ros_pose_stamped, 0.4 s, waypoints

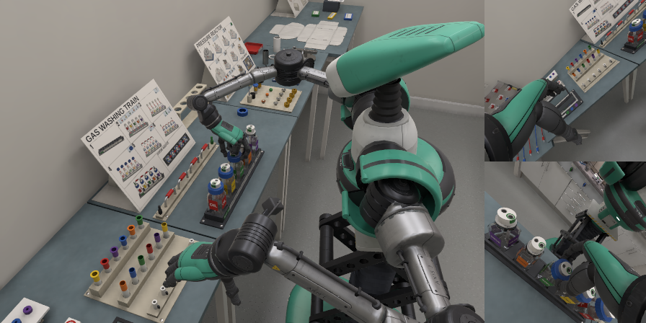R 457 -180 132, -1 1 -100, -100 0 1, 41, tips 15 20 124, 24 77 125, 6 76 125, -10 43 56, -22 42 51. L 377 433 299, -1 0 -100, -94 34 1, 96, tips 15 12 123, 21 -106 124, 4 -106 125, -13 -107 122, -28 -104 102. Base. Camera 231 828 908, 15 -77 -62, -98 -18 -2
right_pose: {position: {x: 0.4568, y: -0.1795, z: 0.1323}, orientation: {x: -0.707, y: 0.707, z: 0.007, w: 0.000}}
right_gripper: {position: 0.0415}
right_thumb: {thumb_x: 0.0154, thumb_y: 0.0201, thumb_z: 0.1241}
right_index: {index_x: 0.0240, index_y: 0.0771, index_z: 0.1253}
right_middle: {middle_x: 0.0059, middle_y: 0.0762, middle_z: 0.1250}
right_ring: {ring_x: -0.0100, ring_y: 0.0432, ring_z: 0.0557}
right_little: {little_x: -0.0219, little_y: 0.0418, little_z: 0.0508}
left_pose: {position: {x: 0.3771, y: 0.4329, z: 0.2986}, orientation: {x: 0.575, y: -0.818, z: -0.001, w: 0.004}}
left_gripper: {position: 0.0960}
left_thumb: {thumb_x: 0.0151, thumb_y: 0.0120, thumb_z: 0.1231}
left_index: {index_x: 0.0211, index_y: -0.1057, index_z: 0.1242}
left_middle: {middle_x: 0.0040, middle_y: -0.1063, middle_z: 0.1253}
left_ring: {ring_x: -0.0125, ring_y: -0.1068, ring_z: 0.1216}
left_little: {little_x: -0.0281, little_y: -0.1044, little_z: 0.1022}
base: {forward: 0.0000, left: 0.0000, turn_left: 0.000}

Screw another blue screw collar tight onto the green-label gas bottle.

right_pose: {position: {x: 0.4572, y: -0.1799, z: 0.1318}, orientation: {x: -0.669, y: 0.743, z: 0.007, w: 0.001}}
right_gripper: {position: 0.0271}
right_thumb: {thumb_x: 0.0165, thumb_y: 0.0442, thumb_z: 0.1177}
right_index: {index_x: 0.0224, index_y: 0.0638, index_z: 0.1229}
right_middle: {middle_x: 0.0059, middle_y: 0.0634, middle_z: 0.1217}
right_ring: {ring_x: -0.0101, ring_y: 0.0435, ring_z: 0.0556}
right_little: {little_x: -0.0207, little_y: 0.0401, little_z: 0.0522}
left_pose: {position: {x: 0.3776, y: 0.4326, z: 0.2981}, orientation: {x: 0.577, y: -0.817, z: -0.001, w: 0.004}}
base: {forward: 0.0001, left: -0.0002, turn_left: 0.000}
